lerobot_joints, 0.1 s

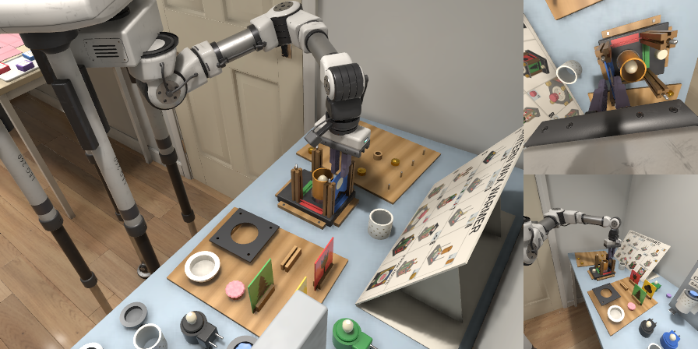R joints -36 101 85 109 78 91 48, 685 -154 135, 1 0 -100, -86 52 0, 14. Torso joints 592. Base. Camera 647 -860 754, -15 73 -66, 99 13 -8
{"j1.pos": -36.1, "j2.pos": 101.2, "j3.pos": 85.2, "j4.pos": 108.7, "j5.pos": 78.3, "j6.pos": 90.9, "j7.pos": 48.0, "grip.pos": 13, "t1.pos": 592.0, "forward.pos": 0.0, "left.pos": 0.0, "turn_left.pos": 0.0}

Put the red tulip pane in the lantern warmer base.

{"j1.pos": -34.7, "j2.pos": 103.5, "j3.pos": 82.8, "j4.pos": 107.0, "j5.pos": 75.5, "j6.pos": 92.9, "j7.pos": 47.1, "grip.pos": 17, "t1.pos": 591.9, "forward.pos": 0.1, "left.pos": 0.1, "turn_left.pos": 0.0}
